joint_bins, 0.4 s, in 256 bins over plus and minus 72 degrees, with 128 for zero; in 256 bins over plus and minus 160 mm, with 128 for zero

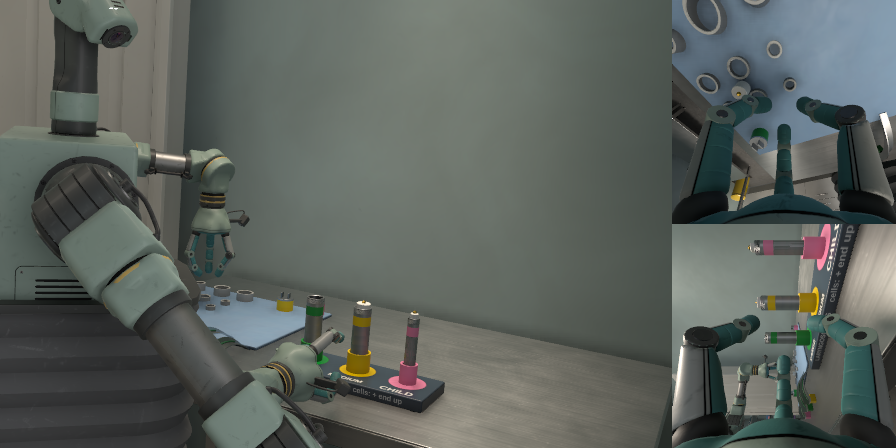R joints 42 37 -92 126 -37 -52 -44, 433 32 97, 70 71 0, -36 35 -87, 61, tips 0 -39 146, 33 19 146, -33 19 146. L joints 74 93 -79 89 -121 102 -75, 328 633 103, 0 -1 -100, 78 -63 0, 34, tips 0 25 146, 21 -12 146, -22 -12 146. Torso joints 437. Base. Camera 33 -1167 520, 31 94 -16, 95 -30 8

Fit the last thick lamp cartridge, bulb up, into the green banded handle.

128 128 128 128 128 128 128 110 128 128 128 128 128 128 128 128 128 121 127 122 111 140 113 117 61 128 128 128 128 128 128 128 128 128 128 128 128 128
